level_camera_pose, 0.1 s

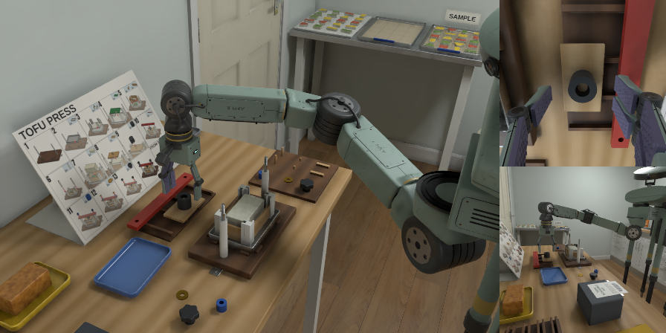R -156 724 1023, 0 100 0, -89 0 45, 71. Base. Camera 802, 1 54 84, 100 -1 0
R461681506500600500411500545071 B500500500

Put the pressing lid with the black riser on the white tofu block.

R461688506500600500411500545071
